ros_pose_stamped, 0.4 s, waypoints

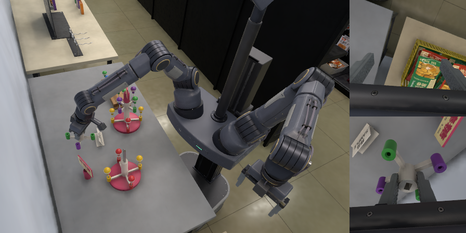R 602 -282 174, 13 -22 -97, 88 48 0, 29. L 380 403 394, 0 0 -100, 0 100 0, 110. Base. Camera 857 428 1068, -54 -44 -72, -73 67 13
right_pose: {position: {x: 0.6019, y: -0.2820, z: 0.1739}, orientation: {x: 0.505, y: 0.853, z: -0.065, w: 0.113}}
right_gripper: {position: 0.0287}
left_pose: {position: {x: 0.3797, y: 0.4028, z: 0.3938}, orientation: {x: 0.000, y: -1.000, z: 0.000, w: 0.001}}
left_gripper: {position: 0.1100}
base: {forward: 0.0000, left: 0.0000, turn_left: 0.000}

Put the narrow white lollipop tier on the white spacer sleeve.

right_pose: {position: {x: 0.5556, y: -0.1727, z: 0.2717}, orientation: {x: 0.583, y: 0.802, z: -0.077, w: 0.105}}
right_gripper: {position: 0.0233}
left_pose: {position: {x: 0.3796, y: 0.4030, z: 0.3938}, orientation: {x: 0.000, y: -1.000, z: 0.000, w: 0.001}}
base: {forward: -0.0001, left: 0.0001, turn_left: 0.000}
